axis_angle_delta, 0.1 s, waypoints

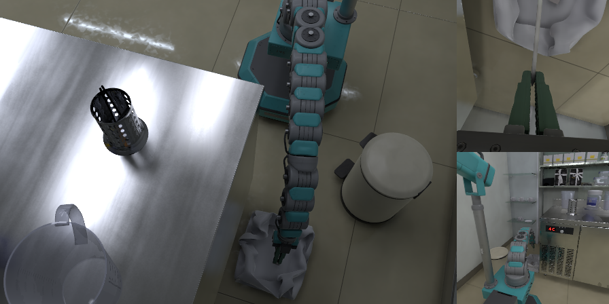R 872 133 248, 42 -3 -91, -18 98 -12, 5. Camera 1195 73 1848, -38 -13 -91, -28 96 -1

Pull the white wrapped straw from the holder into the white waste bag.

position: -0.1 -0.5 -5.1; rotation: -0.11 -0.29 0.95 2.8; gripper: 0.7
